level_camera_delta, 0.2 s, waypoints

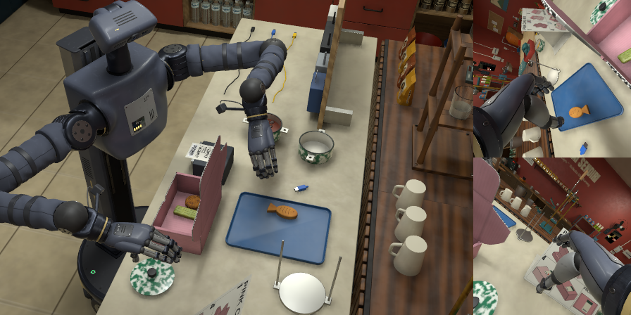R -164 1041 747, 42 90 -4, 90 -43 -8, 96, tips 15 -12 123, 21 106 124, 4 106 125, -13 107 122, -28 104 102. L 109 1077 1095, 33 94 -6, 11 2 99, 65, tips 15 -7 124, 21 -87 126, 4 -87 126, -12 -87 122, -28 -89 109. Base. Camera 1280, 2 69 72, 100 -3 0

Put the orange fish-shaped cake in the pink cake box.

R500500500 L538551492501513498501t500500500i500499500m500500500r500500500l500500500
